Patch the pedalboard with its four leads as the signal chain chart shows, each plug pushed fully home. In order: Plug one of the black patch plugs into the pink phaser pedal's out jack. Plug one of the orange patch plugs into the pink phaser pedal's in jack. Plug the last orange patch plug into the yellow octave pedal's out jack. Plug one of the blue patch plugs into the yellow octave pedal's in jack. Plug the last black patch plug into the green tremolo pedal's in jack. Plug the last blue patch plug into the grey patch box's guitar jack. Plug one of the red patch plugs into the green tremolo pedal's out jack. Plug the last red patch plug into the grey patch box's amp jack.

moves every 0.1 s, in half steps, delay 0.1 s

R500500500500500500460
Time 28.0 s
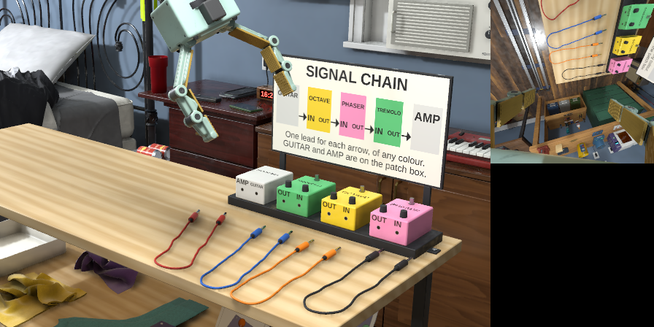C517 R505572572550585483572470562176e388409596

R505504502503502499460
R512510508507504499460
R523520513512510497460
R534530517520516496460
R543538522525518494460
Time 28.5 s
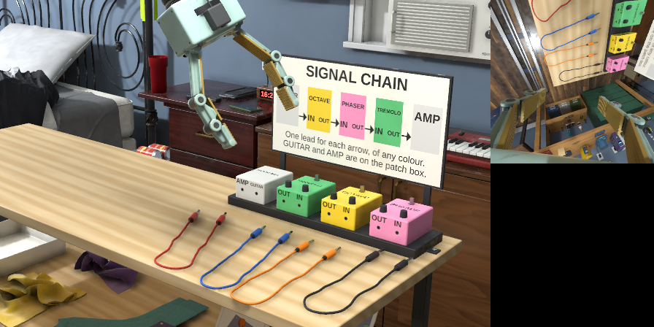C517 R509575574551585486575464555127e392410595

R547538521527518494460
R547538523528520495460
R550538525530522496460
R550540525531520499460
R550540525533520500466
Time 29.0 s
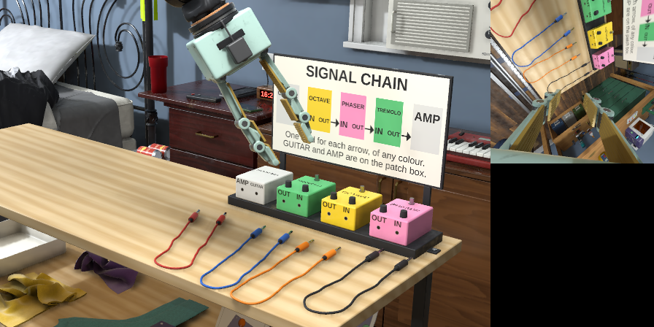C517 R522588582552585499583450526048e410420592

R552540526534522502500
R554542526534522502500
R554540526533522504500
R552538526533520504500
R552540526532520506500
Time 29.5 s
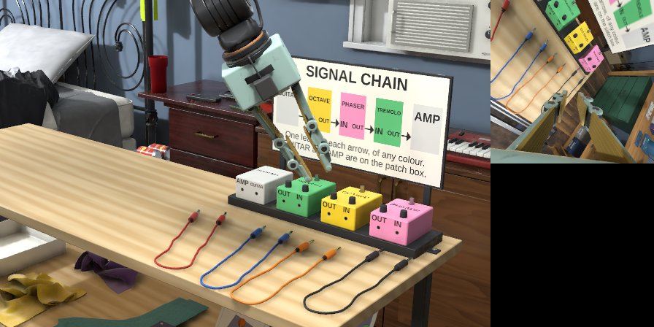C517 R536600589549586514587451492028e427431588

R552540526532520506500
R552540526530520507500
R550540525529520509500
R549540527528520511500
R550542525527520512500
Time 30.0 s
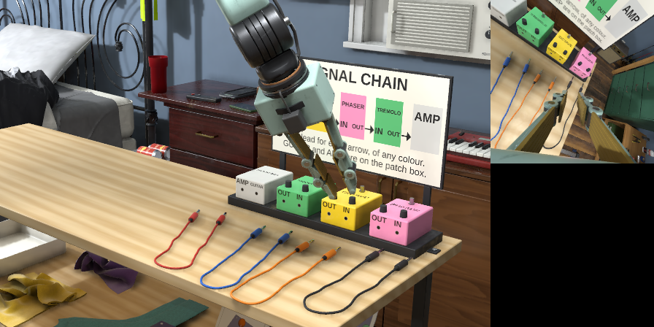C517 R548611596545585526587465466028e439442585

R549542527527520512500
R549544527527520514500
R545544527524520515500
R539546526521518516500
R530540522518516513500
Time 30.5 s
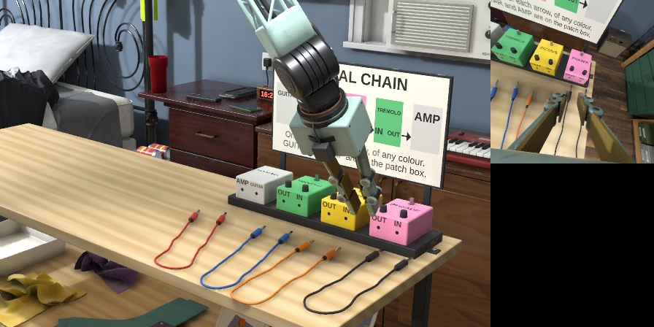C517 R562625604536585538581491442028e457462583

R519532517513512510500
R511522514508508506500
R508516510
R506514507
R503508503501500498500
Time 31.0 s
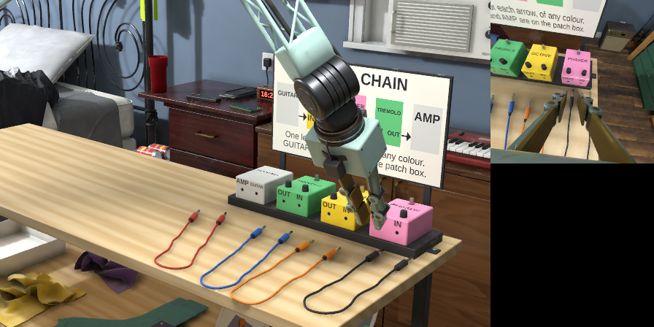C517 R565631607534584542578500437028e462469583

R502504501
hold
hold
hold
R501512498
R503528499
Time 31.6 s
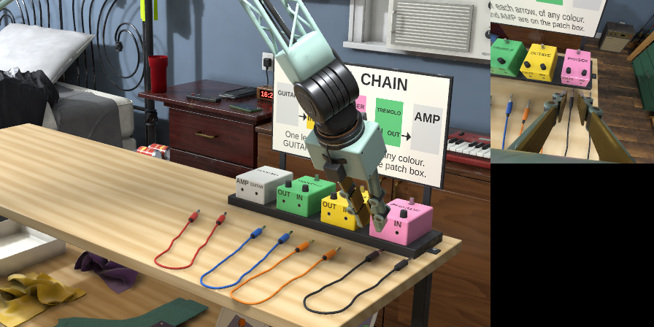C517 R565632607534584542578500437028e462469583

R503546497
R503556499
R503556499
R501546498
R499532497
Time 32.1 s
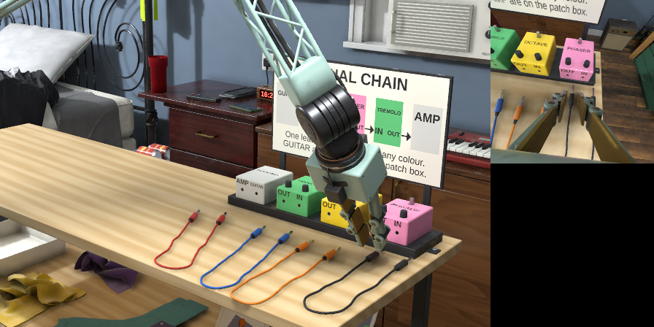C517 R566644607534584542578500437028e468478582

R500520500
hold
R500502500
R500500500
R500502500500498500472
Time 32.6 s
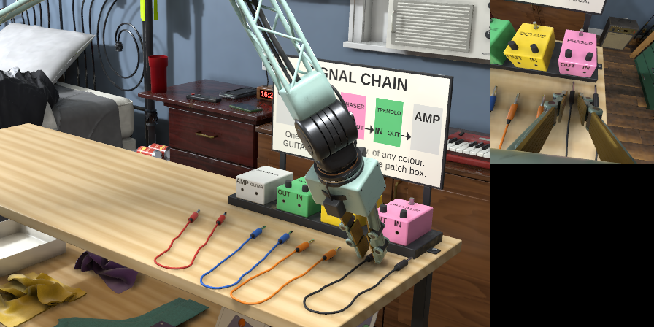C517 R566649607534584542578500437028e469481582

hold
R500498500500500500500
hold
R500500500
hold
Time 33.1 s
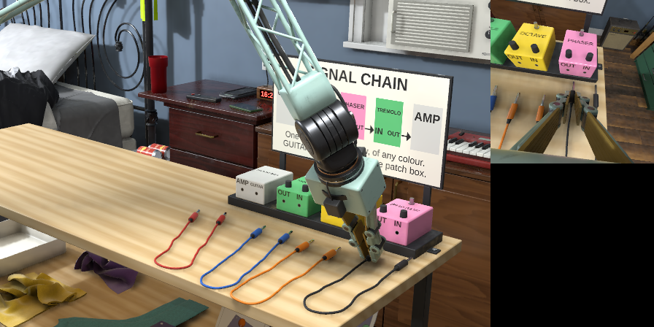C517 R566649607534584542578500438012e469481581

hold
hold
R497484497
R492468494
R477456496
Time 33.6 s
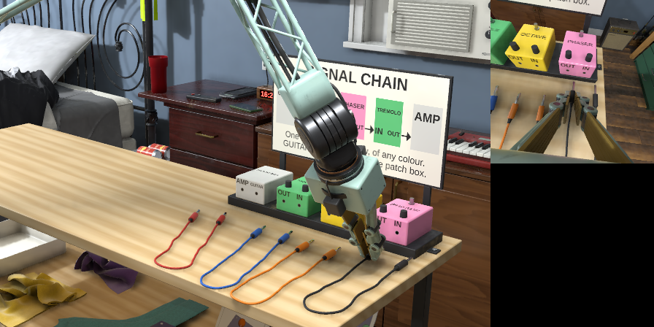C517 R566647606534584542578500438012e469481581

R471458502499502502500
R479468512
R491484520
R502498521501498503500
R507500514
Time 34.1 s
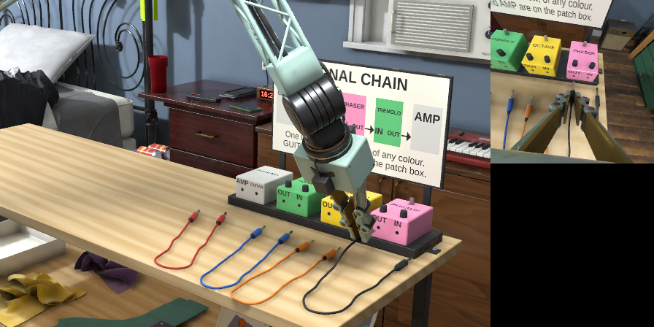C517 R561638609534584542578500437012e464471584

R506500507
R505500504
R502498501501500498500
R500500500
hold
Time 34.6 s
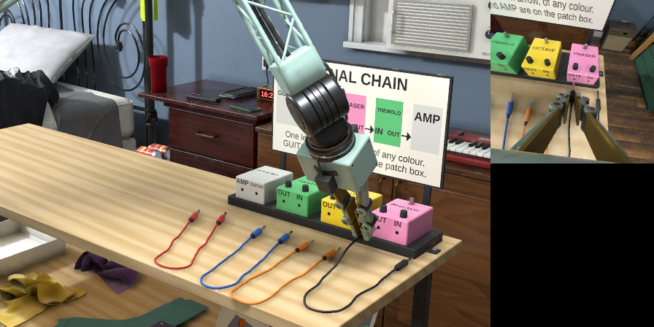C517 R562638610534584542578500437012e464472584

hold
R505500504
R508502510
R509502513
R509500513
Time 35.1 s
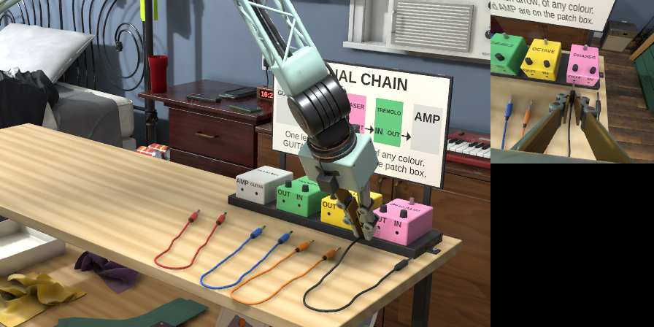C517 R563639612534584542578500437012e465473586

R511500514
R514500517
R517500521
R519498522
R519500522
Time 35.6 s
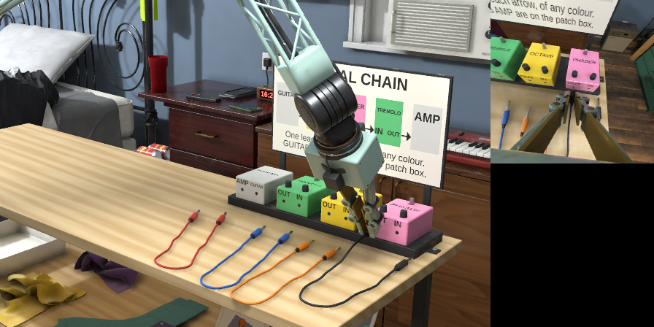C517 R566639616533585542578500437012e466474589

R521500522
R520500520
R513500515
hold
hold
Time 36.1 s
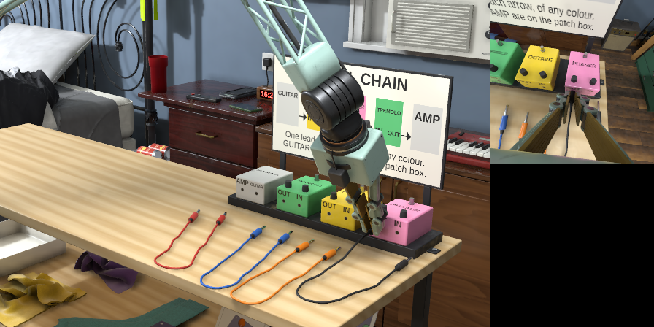C517 R568639618534585541578500437012e467475590

R506500505
R503500499503500499516
R500500500
hold
R501500503
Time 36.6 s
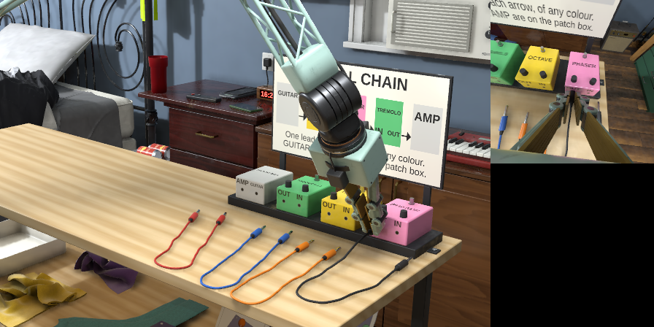C517 R568639618534584542578500437021e467475590

hold
hold
R498498499
R497488497
R493476492
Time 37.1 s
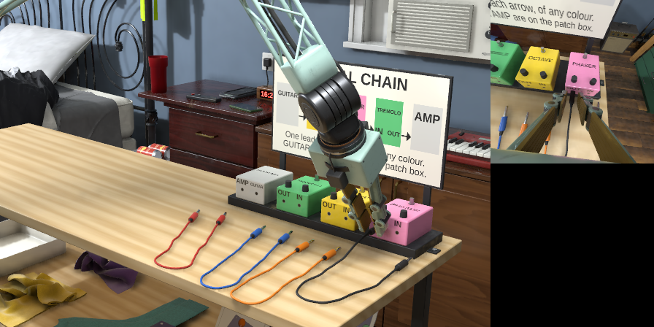C517 R568638618534584542578500437028e466474590

R479462484
R462458476500498500500
R441468471499496502500
R424480468499494502500
R420486468499492502500
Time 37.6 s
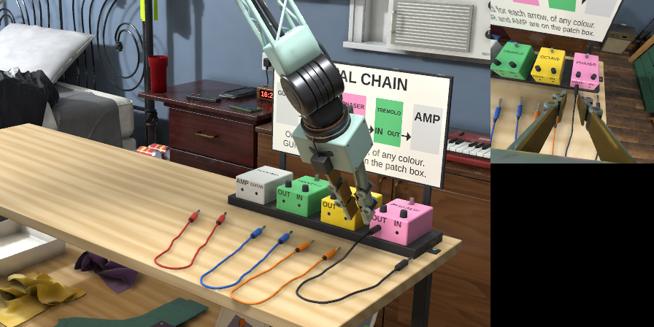C517 R556629611534584542579499438028e458463585

R426490469498492504500
R447502481500494504500
R468514494
R488518503
R501516507
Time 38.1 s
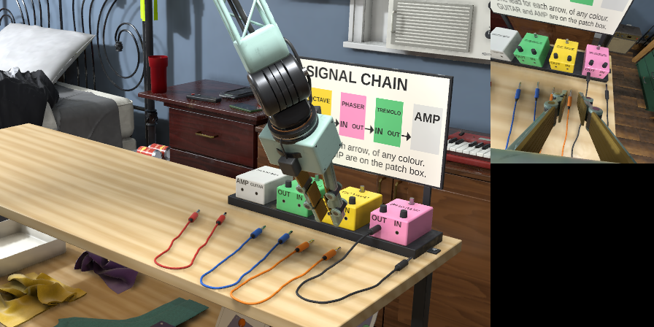C517 R543630607532584543581499441028e454459581

R504512506
hold
R500502500
hold
hold
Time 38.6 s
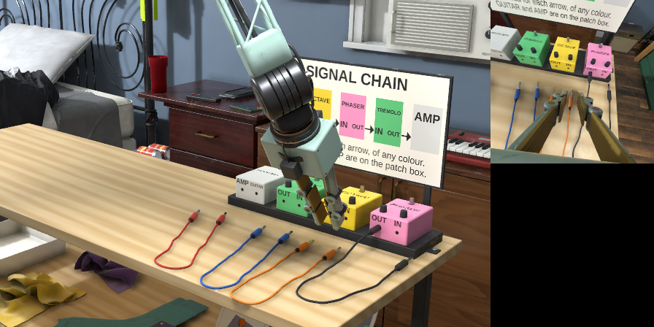C517 R544631608531584543581500441028e455460582

hold
R500512500
R500528500
R500548500
R500558500
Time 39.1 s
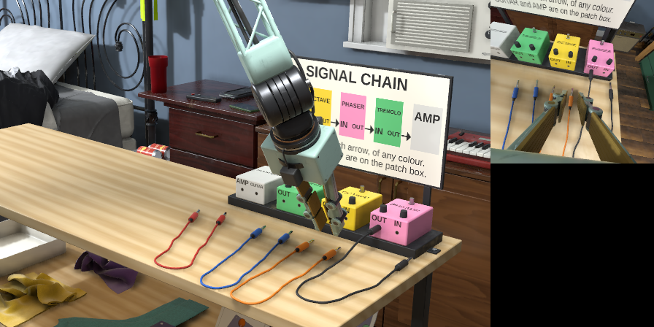C517 R544635608531585543581500441028e457462582

R500558500
R500546500
R500532500
R500522500
hold
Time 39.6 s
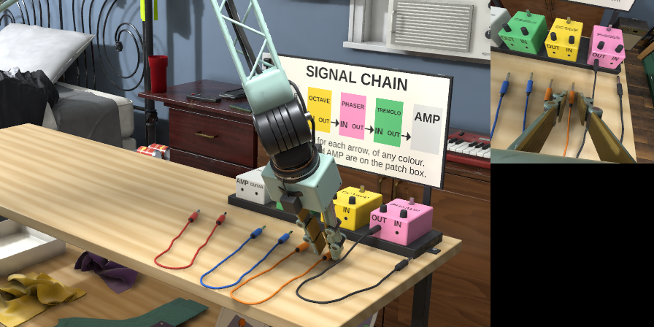C517 R544649608531584544581500441028e464473580

hold
hold
R500500500500500500472
hold
hold
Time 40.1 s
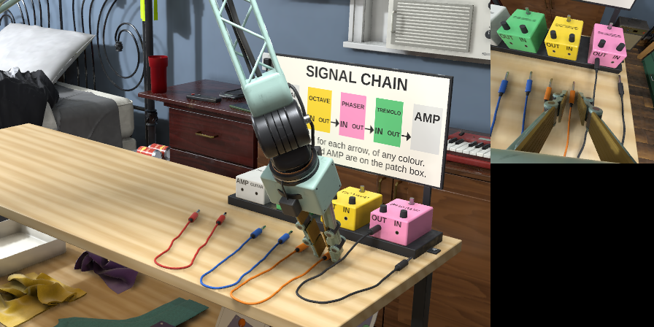C517 R544649608531584544581500441019e464473580

hold
hold
hold
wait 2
R500486500
R502468501
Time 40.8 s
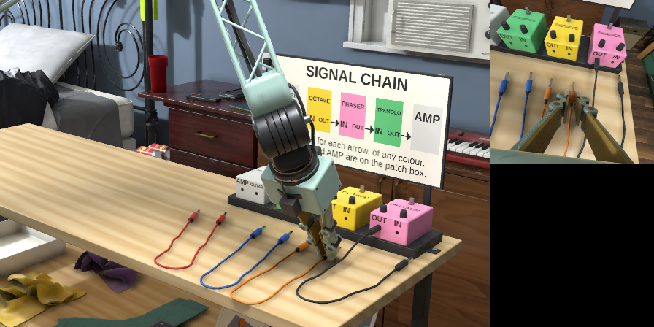C517 R544649608531584544581500441012e463472580

R505444498
R516432494
R540434483499502502500
R566452475499506502500
R584480470502506501500
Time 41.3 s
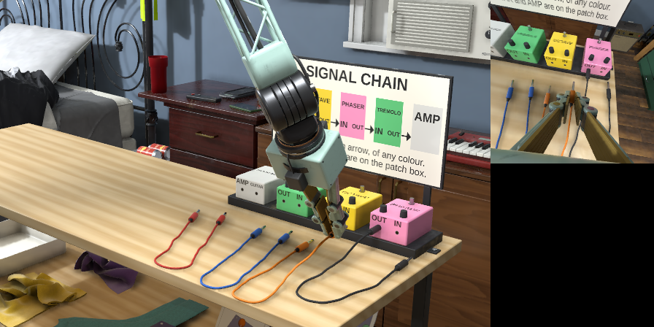C517 R550633606532585542580500440012e458464581

R585504468502506496500
R568526480501506494500
R544536496
R529530509
R519516515
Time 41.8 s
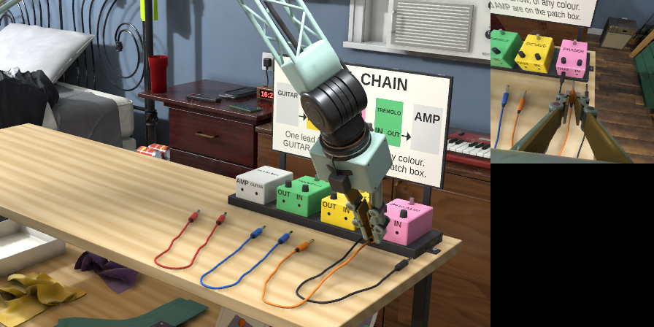C517 R567636600532585542578501438012e465474578

R513506515
R510502511
R506502507
R502500505
R501500503
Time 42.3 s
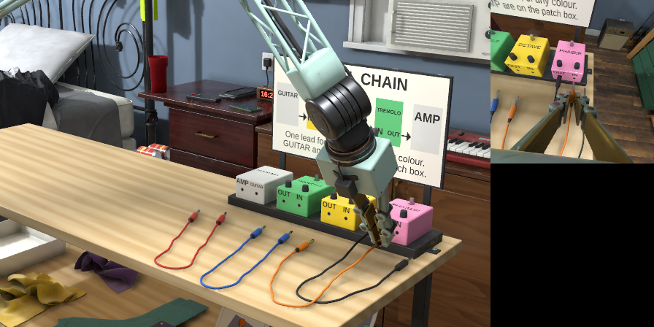C517 R570639603534585541578500437012e467477581

hold
hold
R504502506
R510502511
R511502514
R509500513
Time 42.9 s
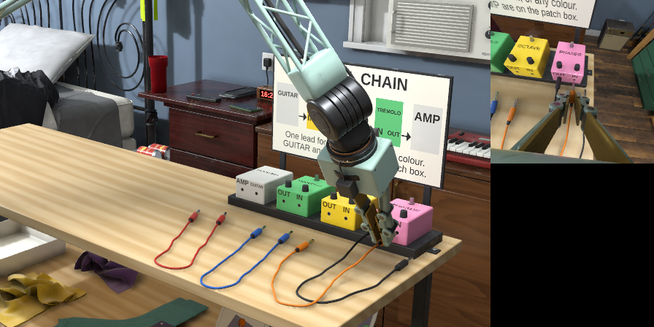C517 R572639605534584541578500437012e467478582

R513498515
R517500521
R519502522
R517498521
R519500522
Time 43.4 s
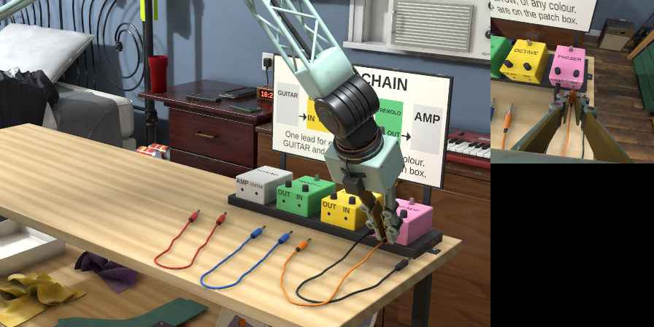C517 R575639609533585541578500437012e469479585

R522500525
R519500522
R513500515
hold
R512500512
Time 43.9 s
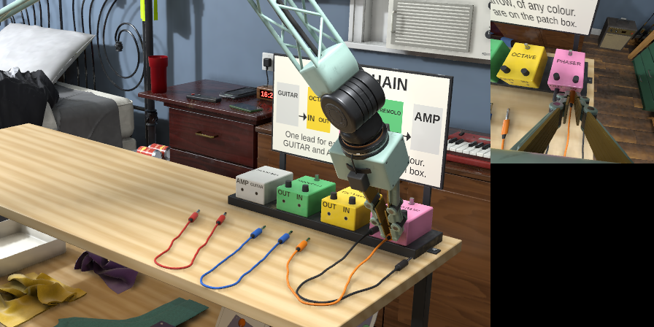C517 R577639611533586540578500437012e469480587

hold
hold
R506502505
R502502501503500497516
R500500500
R501500503503500499500
